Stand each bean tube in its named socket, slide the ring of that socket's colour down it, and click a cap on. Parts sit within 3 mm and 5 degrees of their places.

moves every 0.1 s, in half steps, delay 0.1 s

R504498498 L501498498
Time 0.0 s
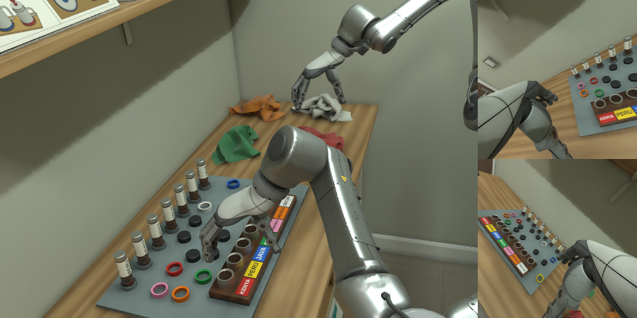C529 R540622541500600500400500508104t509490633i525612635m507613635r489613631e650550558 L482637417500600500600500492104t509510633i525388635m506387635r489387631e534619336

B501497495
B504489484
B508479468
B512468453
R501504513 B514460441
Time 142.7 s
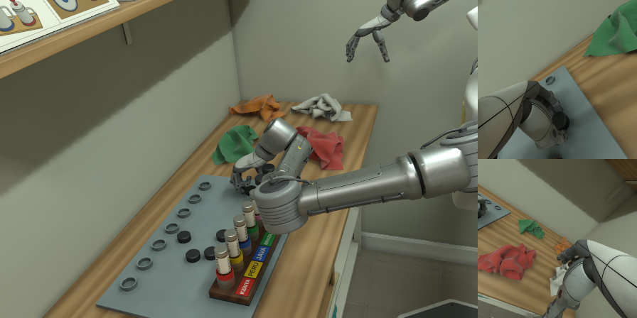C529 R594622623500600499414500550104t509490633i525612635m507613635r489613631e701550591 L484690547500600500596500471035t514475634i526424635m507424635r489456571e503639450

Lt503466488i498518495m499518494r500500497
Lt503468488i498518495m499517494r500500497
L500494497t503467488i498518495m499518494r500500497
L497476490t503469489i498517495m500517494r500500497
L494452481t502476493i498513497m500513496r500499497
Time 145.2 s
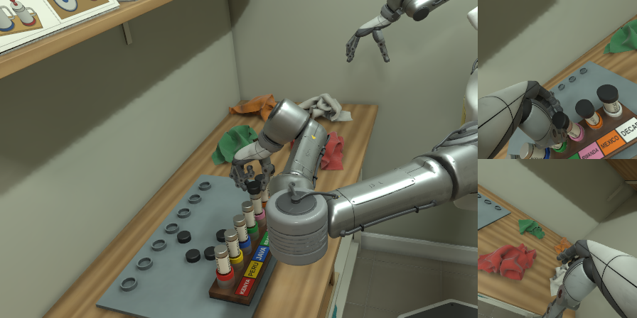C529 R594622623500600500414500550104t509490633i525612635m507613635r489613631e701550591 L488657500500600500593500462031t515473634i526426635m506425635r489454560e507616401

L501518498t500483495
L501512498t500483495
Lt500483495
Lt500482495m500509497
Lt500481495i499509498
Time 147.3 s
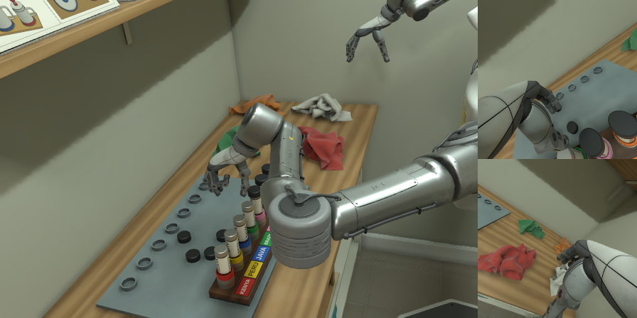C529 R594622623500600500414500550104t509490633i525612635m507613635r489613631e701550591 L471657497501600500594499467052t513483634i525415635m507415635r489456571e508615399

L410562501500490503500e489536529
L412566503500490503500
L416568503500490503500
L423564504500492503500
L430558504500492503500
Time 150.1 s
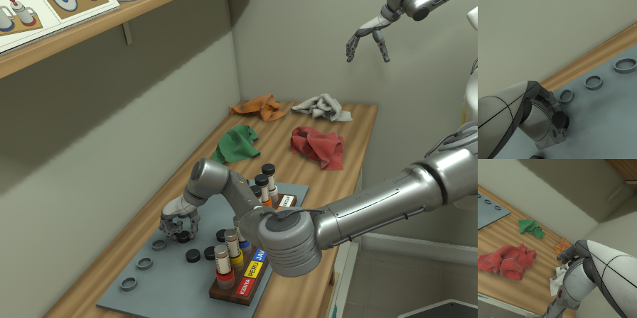C529 R594622623500600500414500550104t509490633i525612635m507613635r489613631e701550591 L436690498500600500598500479030t515471633i525426635m506425634r489457567e505634414

L515480496t503469489i498517496r500499497e498486496
L526460494t502471490i498515496m500514495r500499497e500472483
L543440492500502500500t502474491i498513496m500513495r500499497
L557432489t501476493i499512497m500511497r500499497
L568424488501506498500t501478494i499511497
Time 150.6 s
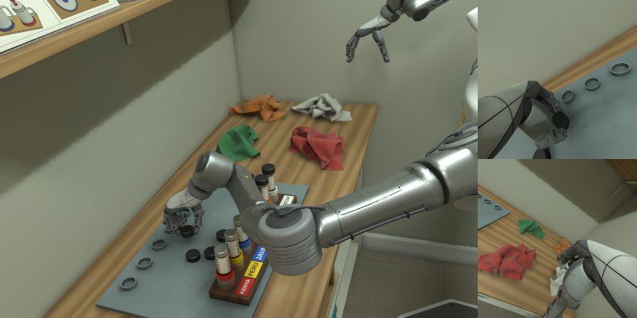C529 R594622623500600499414500550104t509490633i525612635m507613635r489613631e701551590 L442681497499600500598501478030t515472634i525426635m506426634r489455563e505628408

L575424485501508498500t501479494i499510497m501510497r500499498
L582422483498510499500t500480494r500498499
L586424481498512499500t500481495i498509498m500509497
L586430481500512497500t500481495
L585440478500512497500t501479494i498510498m499510497e519454460
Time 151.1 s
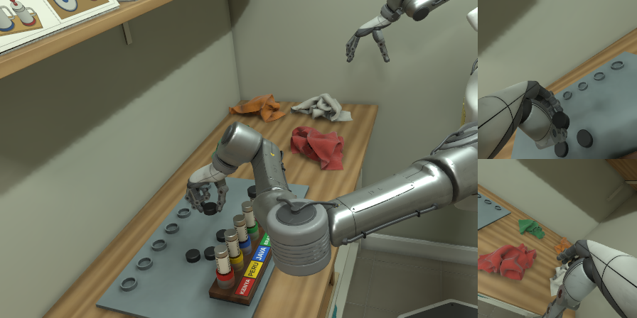C529 R594622623500600499414500550104t509490633i525612635m507613635r489613631e701551591 L460663493499600500596501471030t515472634i526426635m507425635r489453560e508619399

L582456478500510497500t501479493m500510496
L574474480500508497500t501479494
L560500482500506497500t500479494
L544516487500506497500t500478494i499511497m500511496
L525514493t501478493i499512497
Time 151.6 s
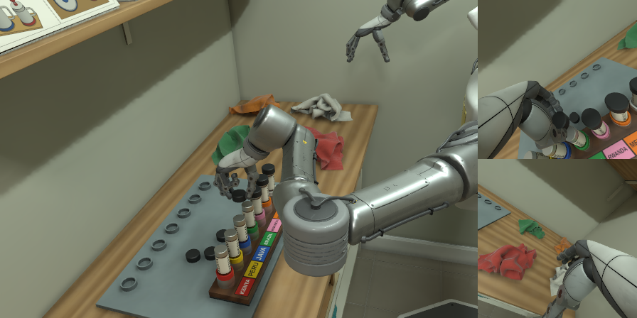C529 R594622623500600500414500550104t509490633i525612635m507613635r489613631e701550591 L480654488499600500593501464030t515472634i525426635m507425635r489453560e513611389

Lt500477493
Lt500477493
Lt500478493
Lt500478493i498511497
L501504498t500478493
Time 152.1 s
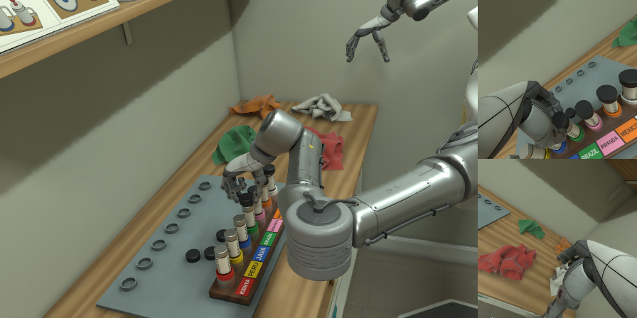C529 R594622623500600500414500550104t509490633i525612635m507613635r489613631e701550591 L483656487500600500593500462030t515472633i526426635m507425635r489453560e514612388

L500510497t500478493
L500514497t500478493
L501516498t500478493
L503512500t500478493
Lt500477493
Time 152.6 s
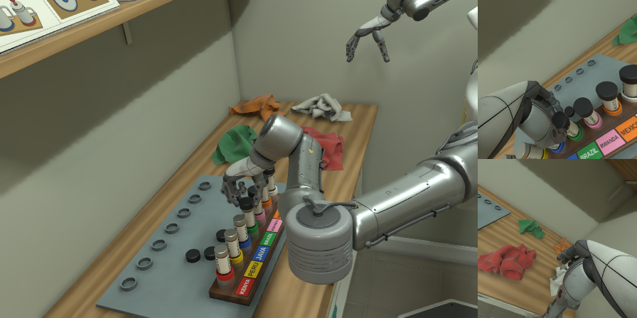C529 R594622623500600500414500550104t509490633i525612635m507613635r489613631e701550591 L483660487500600500593500462030t515472633i525426635m507425635r489453560e514613388

Lt500477493
Lt500477493
L501500498t500483496i499509498m500509498
L501502498t500494499i500503499m500503499
L501504498t500501500i500499500m500499500
hold
L501504498i500499500m500499500
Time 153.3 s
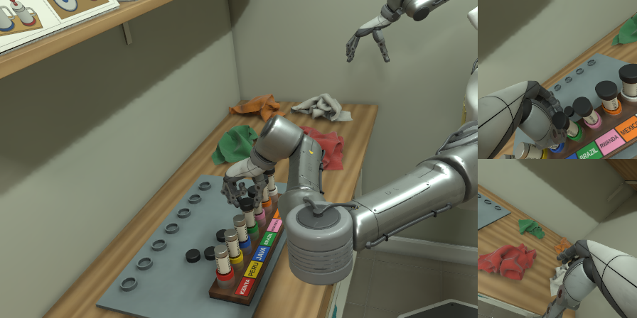C529 R594622623500600500414500550104t509490633i525612635m507613635r489613631e701550591 L483660487500600500593500462033t515474634i526425635m507424635r489453560e514614388

Lt500500499i500499500m500499500
L503496500t500502500i500497500m500497500
L504474498t499507500i500493500m500493500r500501503
L502454494t498509501i500492500m500492500r500503507
L484450491499502502500r500503507
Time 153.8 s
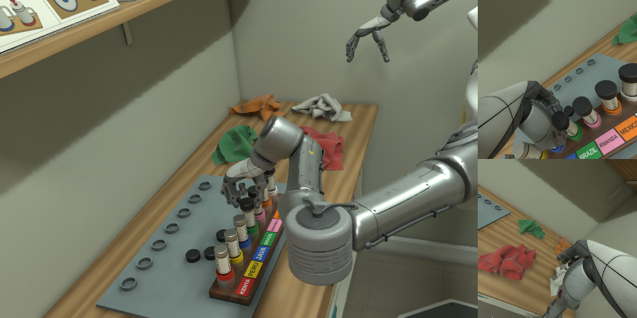C529 R594622623500600500414500550104t509490633i525612635m507613635r489613631e701550591 L483658487500600500593500462043t514478633i526419635m507419635r489454562e514612387

L463458490499506502500r500502507
L444482496500512500500t500501500
L435506505501516498500r500500503
L437534511502518501500e492516511
L447556516500522503500e489528515
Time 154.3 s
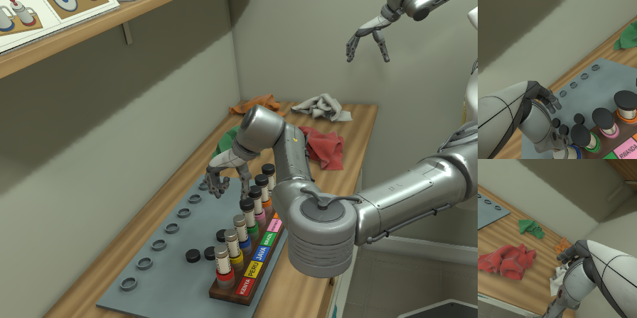C529 R594622623500600500414500550104t509490633i525612635m507613635r489613631e701550591 L472652486501600500589499455052t513483634i526415635m507415635r489457570e514610387

L465574521500522503500
L480588525502522501500
L491594526502520501500
L498590523502518501500
L504574518502514501500
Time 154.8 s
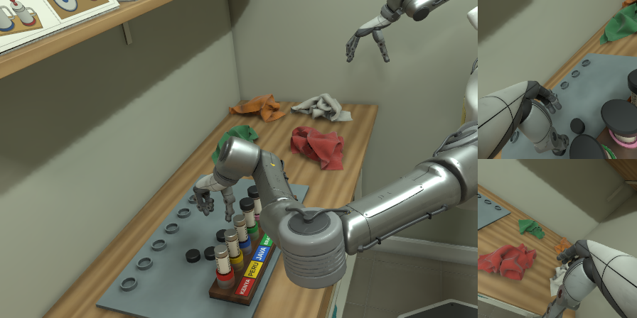C529 R594622623500600500414500550104t509490633i525612635m507613635r489613631e701550591 L463672492500600500579500439052t513483634i526415635m507415635r489456571e512620392

L506552512502508501500
L505526506500504500500
L505510504
hold
L501498498
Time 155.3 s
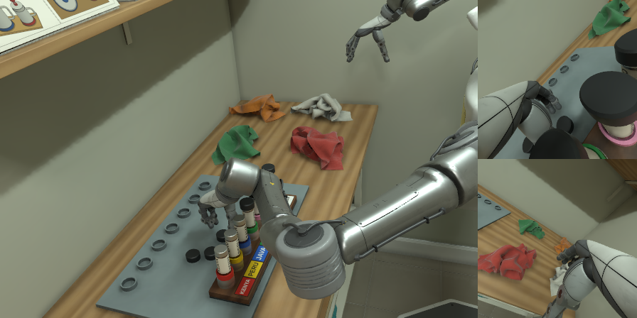C529 R594622623500600500414500550104t509490633i525612635m507613635r489613631e701550591 L463684496500600500574500433052t513483634i526415635m507415635r489456571e511628394

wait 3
L501496498
hold
L501498498
hold
hold
L501514498t501496500i500503500m500503500
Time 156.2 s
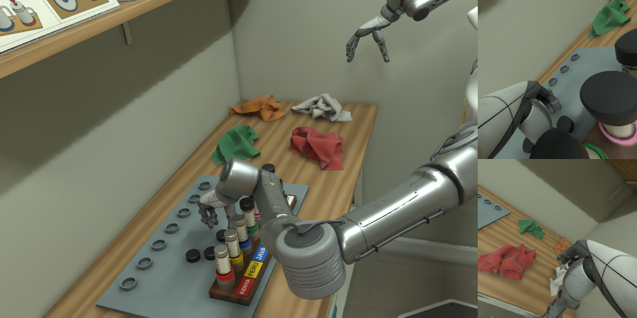C529 R594622623500600500414500550104t509490633i525612635m507613635r489613631e701550591 L463684495500600500574500433052t513483634i526415635m507415635r489456571e511627394

L501530498t501493500i500507500m500507500
L501530498t502490500i500510500m500510500
L501520498t502490500i500510500m500510500
Lt500492498i499503499m500503499r500500499
L503502500t501481495i499508498m500508497r500500497
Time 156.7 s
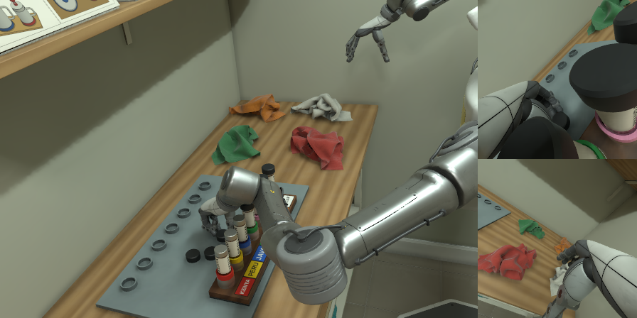C529 R594622623500600500414500550104t509490633i525612635m507613635r489613631e701550591 L463690495500600500574500433033t515474634i526425635m507425635r489456571e512631394

Lt503468489i498514496m499513495
Lt503468488i498517495m499515494r500500497
Lt503467488i498518495m500516494r500500497
L501496498t503468488r500500497
L504476495t503469489r500499497e499478494
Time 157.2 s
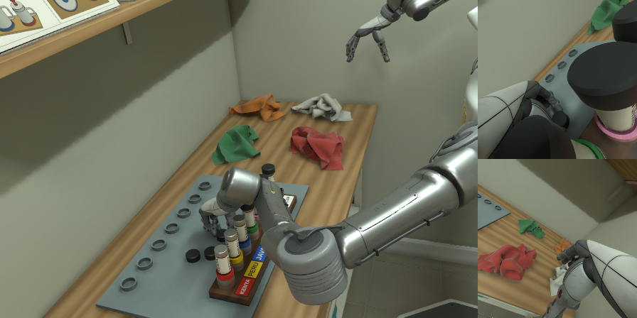C529 R594622623500600500414500550104t509490633i525612635m507613635r489613631e701550591 L463690495500600500574500433029t515471633i526426635m507426634r489456566e512631394

L504452491t502471490i497516496m499514495r500499497
L507422483500496500500t502473491i497514496m499513496r500499497
L512404477500492500500t501476493i498513497m499511497r500499497
L517394470500484500500t501478494i498512497m500510497
L521396464500478500500t501480494i499511497r500499498
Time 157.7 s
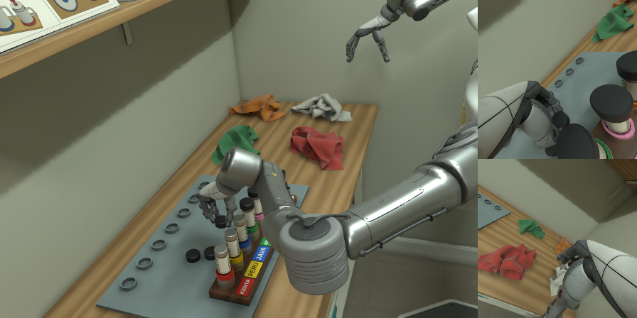C529 R594622623500600500414500550104t509490633i525612635m507613635r489613631e701550591 L465673491500600500577500436030t515472634i526426635m506426635r489455562e513622390

L529406457500476500500t501481495i498510498m500509498r500499499
L535422451500474500500t500482495m500508497
L540450448498474499500t500481495m500509497
L540476448498476499500t500481495
L533502457498482499500t500481495
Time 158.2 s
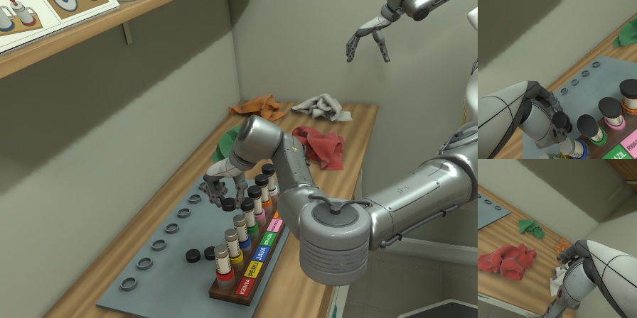C529 R594622623500600499414500550104t509490633i525612635m507613635r489613631e701550591 L474653478499600501590501457030t515472634i525425635m506426635r489454560e520607379

L525518469498488499500t500481494i499510497
L515518483498494499500t500481494m500508497
Lt500481495
Lt500479494i499511497m500510497
Lt500476493i498512497m500511496
Lt500476493
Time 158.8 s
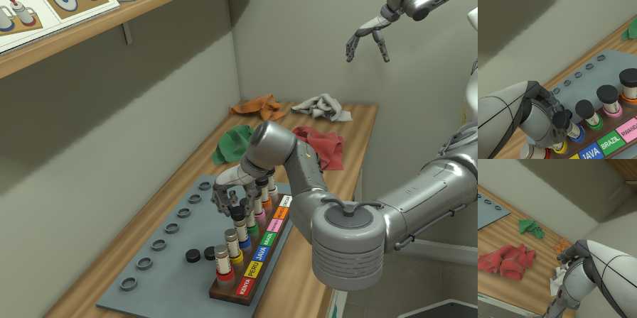C529 R594622623500600500414500550104t509490633i525612635m507613635r489613631e701550591 L477656474500600500593500462030t515472634i526426635m506426635r489454560e523607377

Lt500476493
L503500500t500476493
Lt500477493
Lt500477493
Lt500477493
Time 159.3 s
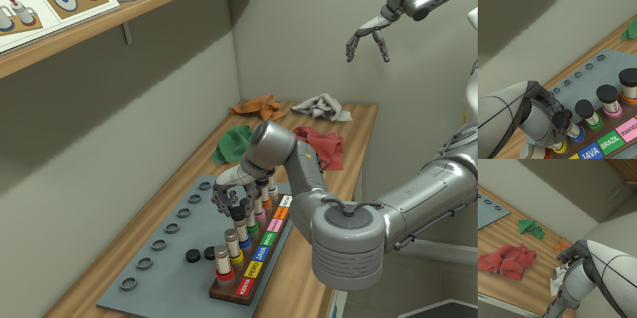C529 R594622623500600500414500550104t509490633i525612635m507613635r489613631e701550591 L478657474500600500593500462030t515472634i525426635m506426635r489454560e523607377

Lt500477493m500510497
Lt500477493
L502500497t500477493
L501506496t500478493
L501512496t499478493i499512497
L501516496t499478493
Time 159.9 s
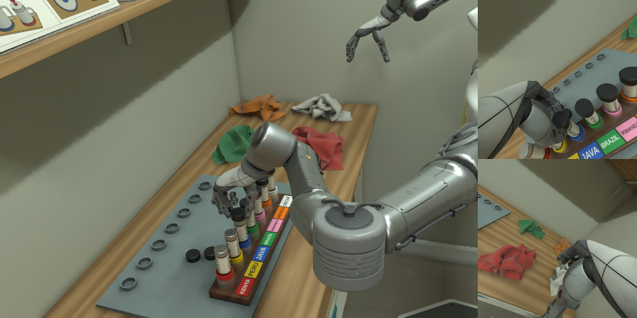C529 R594622623500600500414500550104t509490633i525612635m507613635r489613631e701550591 L477658473500600500593500462030t515472634i525426635m506426635r489454560e523607376

L501514498t499478493e499498502
Lt499478493e498498503
L503500500t499478493
Lt499479494
Lt499479494
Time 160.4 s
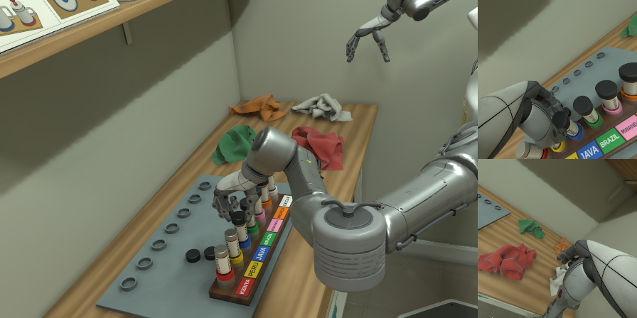C529 R594622623500600500414500550104t509490633i525612635m507613635r489613631e701550591 L477660473500600500593500462030t515472634i526426635m507426635r489454560e523607376

L501502498t499489498i499506499m500505499
L501504498t500499500i500500501m500501500
Lt500501500i500499500m500499500
hold
L501504498i500499500m500499500
Lt500501500i500499500m500499500
L504486498t499505500i500495500m500495500
L504462495t498510500i500492500m500491500r500502505
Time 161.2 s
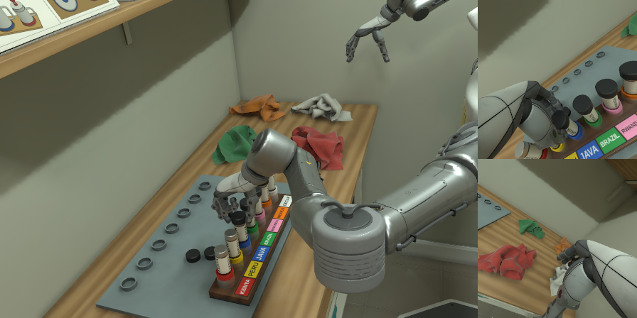C529 R594622623500600500414500550104t509490633i525612635m507613635r489613631e701550591 L477661473500600500593500462034t515474634i527424636m507424635r489454560e523607376

L489452492502508501500t499508500i499493500r500501506
L465460490500522500500m500496500r500501506
L442484495500534500500r500501506
L426514503500538500500
L428548514502538501500r500501503
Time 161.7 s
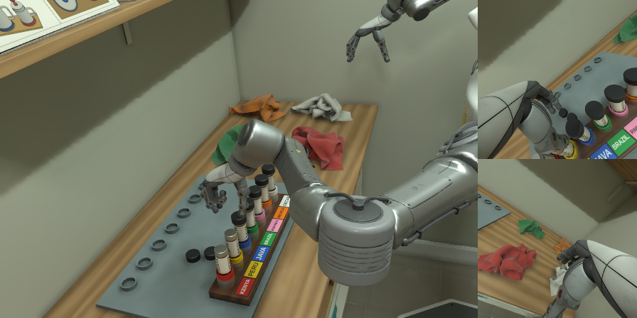C529 R594621623500600500414500550104t509490633i525612635m507613635r489613631e701550591 L471653472500600500586500449052t513483634i526416635m507415635r489456568e524603375

L440576525502536501500
L458596527502536501500r500500501
L478608521500538503500
L491600513500538503500
L500576507502538501500
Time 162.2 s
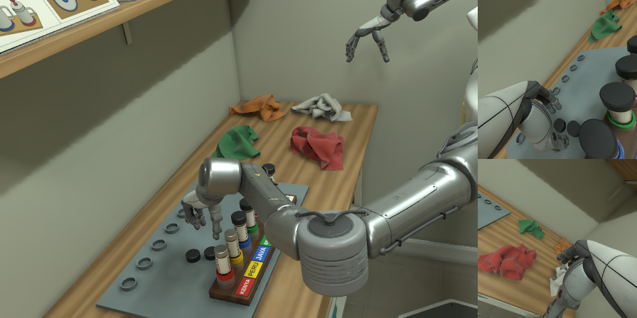C529 R594622623500600500414500550104t509490633i525612635m507613635r489613631e701550591 L456673477500600500564500423052t513483634i526416635m507415635r489456571e518615382

L502542504502528501500e491512513
L502516501500514500500
L503502500
hold
hold
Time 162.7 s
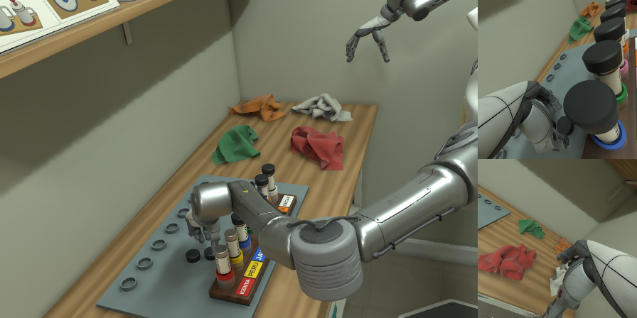C529 R594622623500600500414500550104t509490633i525612635m507613635r489613631e701550591 L456684478500600500547500412052t513483634i526416635m507415635r489456571e516619384

L501514498t501496500i500504500m500503500
L501530498t501493500i500507500m500507500
L502530497t502490500i500510500m500510500
L503520500t502490500i500505500m500510500
L503508500t500497500i500505500m500505500
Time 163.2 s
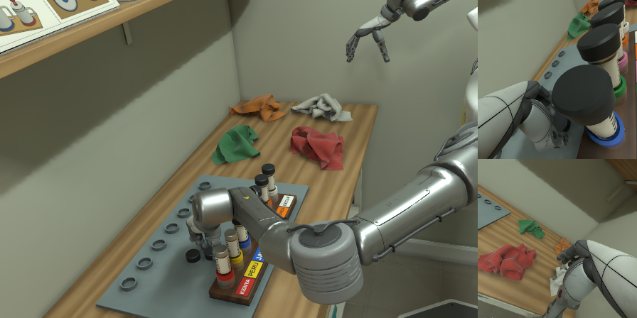C529 R594622623500600500414500550104t509490633i525612635m507613635r489613631e701550591 L456689478500600500547500412036t514475634i526424636m507424635r489456571e516622384

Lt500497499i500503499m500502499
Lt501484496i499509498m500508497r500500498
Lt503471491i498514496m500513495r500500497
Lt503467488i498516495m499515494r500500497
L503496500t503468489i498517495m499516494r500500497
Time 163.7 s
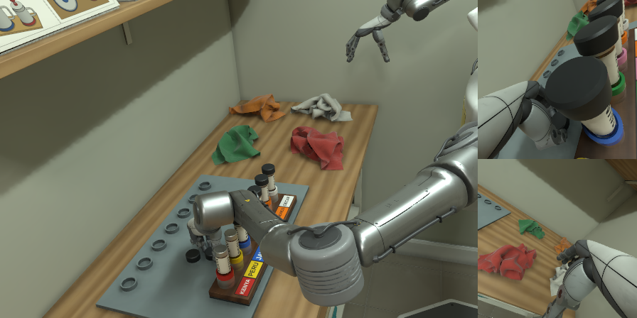C529 R594622623500600500414500550104t509490633i525612635m507613635r489613631e701550591 L456690478500600500547500412031t515473633i526426635m507426635r489456569e516622384

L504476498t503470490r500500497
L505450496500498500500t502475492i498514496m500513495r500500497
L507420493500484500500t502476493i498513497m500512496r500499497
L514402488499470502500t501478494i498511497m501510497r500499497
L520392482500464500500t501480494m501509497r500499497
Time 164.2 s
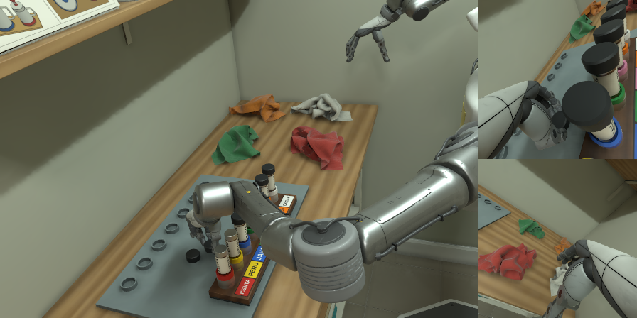C529 R593622623500600500414500550104t509490633i525612635m507613635r489613631e701550591 L457681477500600500551500414029t515473634i526427635m506427634r489456565e517617382

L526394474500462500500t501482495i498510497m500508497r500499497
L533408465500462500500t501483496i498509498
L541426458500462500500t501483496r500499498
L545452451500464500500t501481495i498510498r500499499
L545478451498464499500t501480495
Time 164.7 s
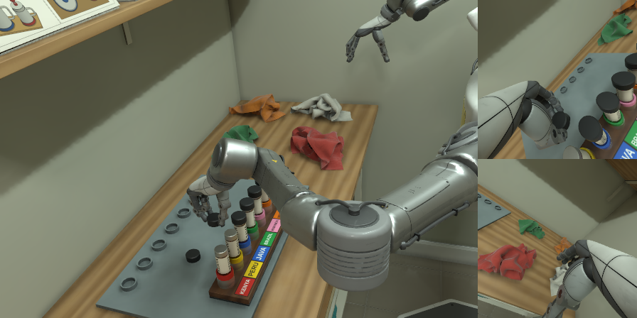C529 R594622623500600500414500550104t509490633i525612635m507613635r489613631e701550591 L464656470499600500577501437030t515473634i526427635m506427635r489454561e525604374

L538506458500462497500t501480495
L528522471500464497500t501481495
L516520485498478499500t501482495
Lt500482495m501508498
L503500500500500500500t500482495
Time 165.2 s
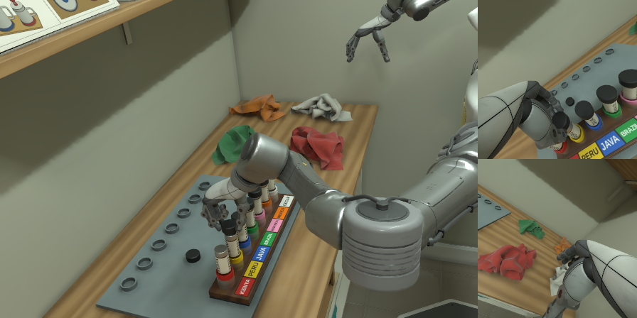C529 R594622623500600500414500550104t509490633i525612635m507613635r489613631e701551591 L472656460500600500593500462030t515473634i526426636m506427635r489454560e532600368

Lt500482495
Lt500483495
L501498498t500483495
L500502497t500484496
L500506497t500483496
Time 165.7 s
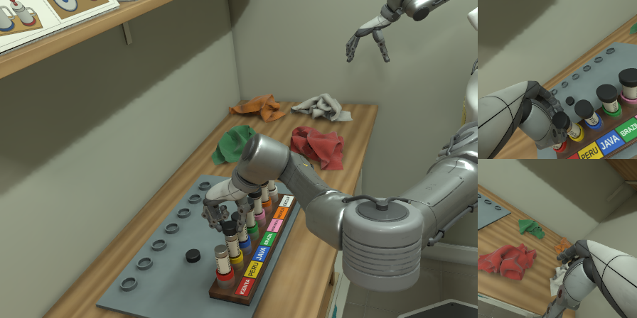C529 R594621623500600500414500550104t509490633i525612635m507613635r489613631e701550591 L472657460500600500593500463030t515473634i526426636m507427635r489454560e532600368

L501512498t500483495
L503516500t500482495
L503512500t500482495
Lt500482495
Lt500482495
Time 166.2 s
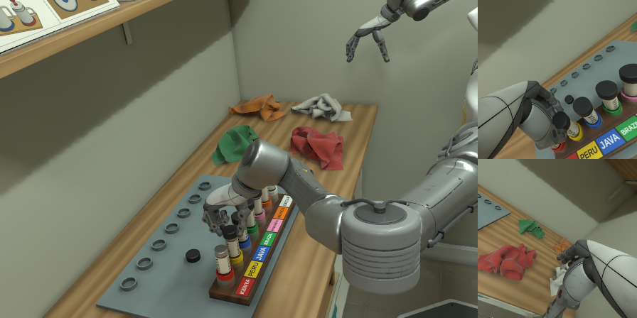C529 R594621623500600500414500550104t509490633i525612635m507613635r489613631e701550591 L472660460500600500593500463030t515473634i526426636m507427635r489454560e532601368

Lt500482495
Lt500487497i498508498m500506498
L501502498t500496499i499503499m500502499
L501504498t500501500i500499500m500499500
hold
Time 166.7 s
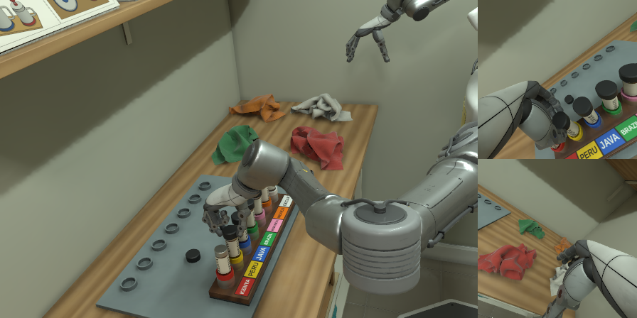C529 R594622623500600500414500550104t509490633i525612635m507613635r489613631e701550591 L472660460500600500593500462032t515474634i526426635m507426635r489454560e532601368

Li500499500m500499500
Lt500501500i500499500m500499500
L503494500t500502500i500497500m500497500
L506474499t499507500i500492500m500493500r500501503
L504454501t499508500i500491500m500491500r500501506e503478502
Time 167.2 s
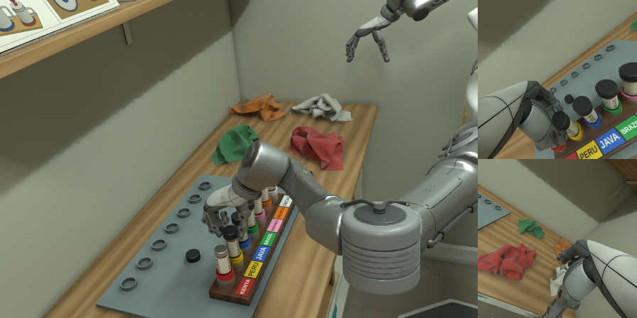C529 R594622623500600500414500550104t509490633i525612635m507613635r489613631e701551591 L472660460500600500593500463037t514476634i526423636m507423635r489454560e532601368

L489452515t499506500m500493500r500501506
L469462532r500501506
L445488549r500501505
L427514556r500501504
L425540552
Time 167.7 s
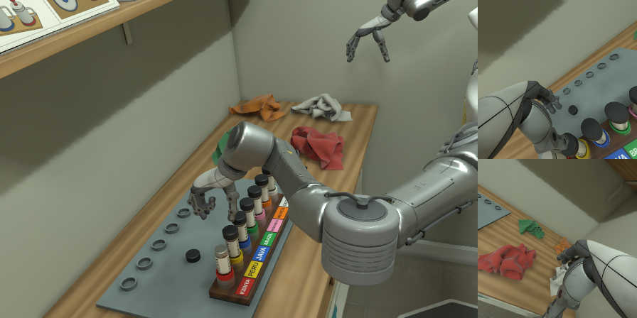C529 R594622623500600500414500550104t509490633i525612635m507613635r489613631e700550591 L462653469501600500593499462052t513484634i526415636m507415635r489456570e522605377

L432558542
L443574531
L453584520e473554537
L463588513e480548530
L473584507
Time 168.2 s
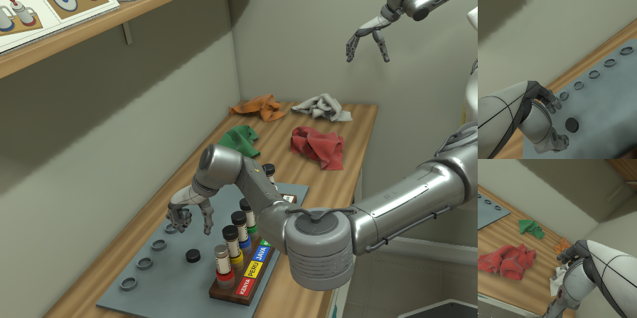C529 R594621623500600500414500550104t509490633i525612635m507613635r489613631e701550591 L447672477501600500593499462052t513484634i526415636m507415635r489456571e513619389

L483570503
L491552499
L497526500
L500508500
hold
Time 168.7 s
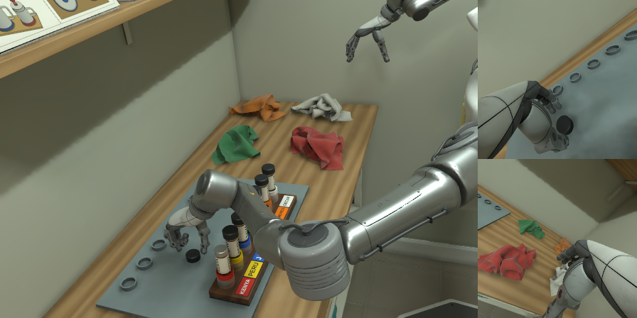C529 R594621623500600500414500550104t509490633i525612635m507613635r489613631e701550591 L444684478500600500593500462052t513484634i526415636m507415635r489456571e513625391

hold
L501514498t500498500i499502500m500502500
L501528498t501495500i499506500m500505500
L501530498t501492501i500509500m500509500
L501520498t502490501i500510500m500510500
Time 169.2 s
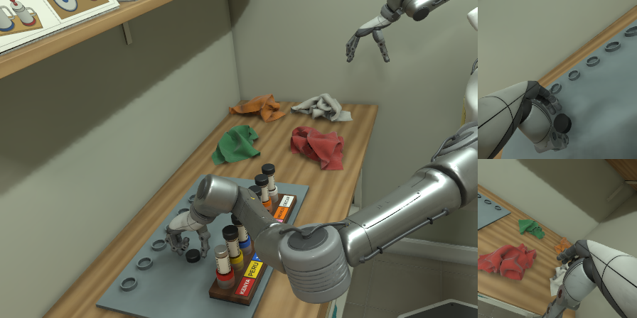C529 R594622623500600500414500550104t509490633i525612635m507613635r489613631e701550591 L444688478500600500593500462046t513481634i525419636m507419635r489456571e513627391

L501508498t501491500i500506500m500505500
Lt501496500i500505500m500504500
Lt500493498i500503499m500503499
Lt502481495i499509498m500509497r500500498
Lt503471491i498513496m499513495r500500497
L502496497t502474492r500500497
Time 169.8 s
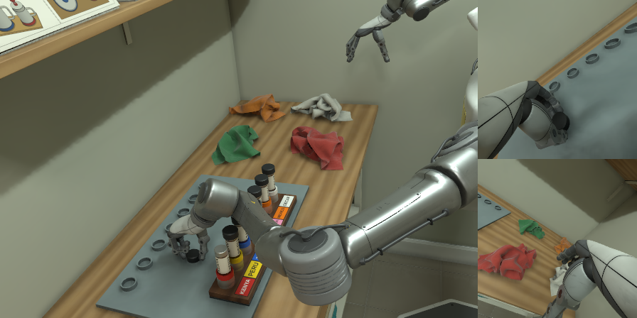C529 R594622623500600500414500550104t509490633i525612635m507613635r489613631e701550591 L444690478500600500593500462031t515474634i526427635m507426635r489456570e513629391

L508478489t502479494i499511497m500511496r500500497
L515456479t501481495m500510497r500500497
L524428463t501481495r500500497
L532410452t501481495i498510497r500499497
L537402445t501482496m500509497r500499497e535426449
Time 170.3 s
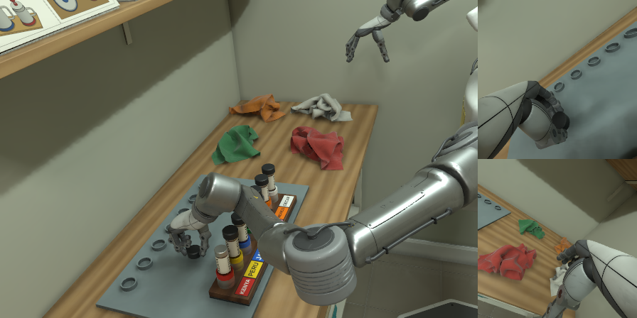C529 R594622623500600500414500550104t509490633i525612635m507613635r489613631e701550591 L446682473500600500593500463030t515473634i526427635m507426635r489456565e515623386

L538404444t501482496i498509498r500499497e540420452
L543410440t501482496e548422451
L550420438t501482495r500499498e558430448
L555438434t501483496m500508497
L559462436t501484496i499508498r500499499
